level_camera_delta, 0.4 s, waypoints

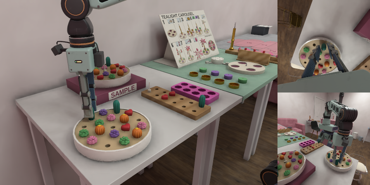R -148 306 573, 0 100 -1, 6 1 100, 30. Camera 377, -1 41 91, 100 2 0

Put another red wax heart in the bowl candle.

R500487500
